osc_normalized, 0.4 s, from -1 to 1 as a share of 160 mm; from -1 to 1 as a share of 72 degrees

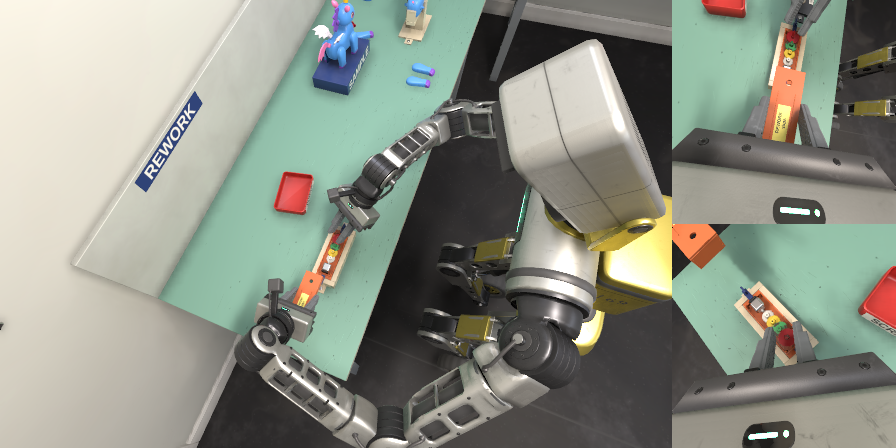R 465 56 74, 36 54 -76, 83 -55 0, 25. L 471 237 123, -2 -63 -78, -100 3 0, 40. Base. Camera 260 350 958, 23 -33 -92, -93 -35 -10

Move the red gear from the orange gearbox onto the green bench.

[0.003, -0.001, -0.064, 0.000, 0.000, -0.011, 0.55, 0.000, 0.000, 0.000, 0.000, 0.000, 0.000, 0.45, 0.000, 0.000, 0.000]
